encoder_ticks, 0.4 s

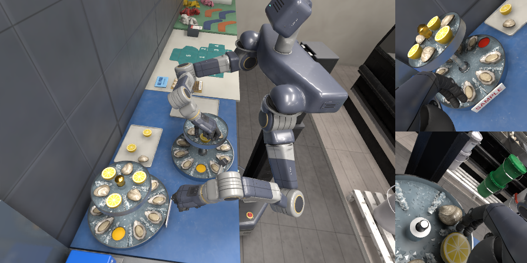R joints -8 76 -71 75 109 -102 -82, 300 106 223, 0 0 -100, -98 20 0, 55, tips 15 12 125, 24 82 126, 7 82 126, -10 41 63, -22 39 56. L joints 94 47 -62 110 67 -90 -23, 394 390 186, 0 0 -100, -94 34 0, 43, tips 15 -18 124, 24 -76 125, 6 -76 126, -10 -40 66, -21 -39 59. Torso joints 609. Base. Camera 442 713 910, -12 -67 -73, -99 10 6
1962,2913,1242,2902,3288,893,1120,55,15,12,125,24,82,126,7,82,126,-10,41,63,-22,39,56,3119,2583,1345,3294,2812,1025,1784,43,15,-18,124,24,-76,125,6,-76,126,-10,-40,66,-21,-39,59,609,0,0,2048

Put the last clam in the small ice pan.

1977,2944,1283,2890,3309,874,1162,53,15,13,125,24,81,126,7,81,126,-10,40,66,-21,39,59,3118,2584,1345,3294,2811,1026,1785,43,15,-19,124,23,-76,125,6,-76,126,-10,-40,66,-21,-39,59,609,0,0,2048
